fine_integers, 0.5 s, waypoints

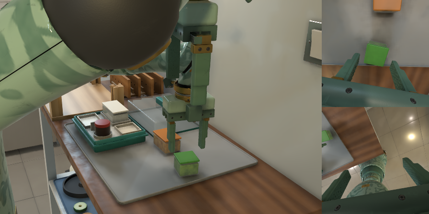R 440 -140 322, 0 0 -100, 0 -100 0, 110. L 537 110 79, 0 -1 -100, 100 3 -1, 64. Base. Camera 265 -656 503, 24 89 -38, 97 -26 1
44046,-13979,32214,31411,10,-18,11000,53744,11049,7882,21894,22468,-177,6433,0,0,0

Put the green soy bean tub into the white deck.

44032,-13972,32219,31416,7,-13,11000,53880,11046,3299,21860,22448,-146,6433,-2,0,-1
